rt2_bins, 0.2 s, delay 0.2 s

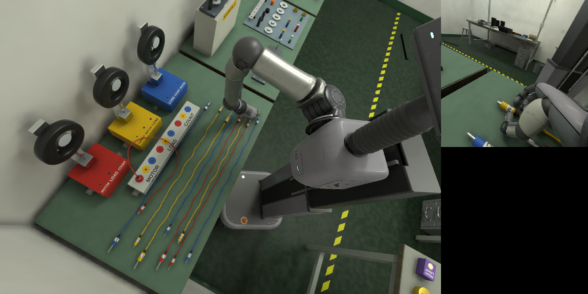R 177 -352 2, -23 -48 -84, -91 41 1, 11, tips 14 23 91, 14 56 92, 5 37 62, -8 34 55. Base. Camera 474 205 891, -15 -36 -92, -99 -2 17

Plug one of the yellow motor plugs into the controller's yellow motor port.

0 128 128 128 128 128 128 218 128 128 128 128 128 128 128 128 128 128 128 128 128 128 128
